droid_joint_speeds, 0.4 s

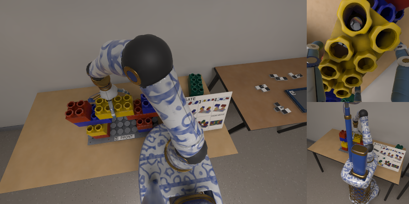R joints -45 26 0 105 0 49 44, 379 317 262, 0 0 -100, 100 2 0, 142, tips 0 -92 140, 80 46 141, -80 46 141. Torso joints 571. Base. Head -8 60. Camera 6 142 859, 50 -7 -87, -14 -99 0

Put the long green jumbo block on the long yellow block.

[0.11, -0.24, 0.00, -0.10, 0.00, 0.34, -0.21, 0.00, 0.000, 0.000, 0.000, 0.000, 0.000, 0.000, 0.000, 0.000, 0.000, 0.000, 0.000, 0.000, 0.000, 0.00, 0.00]
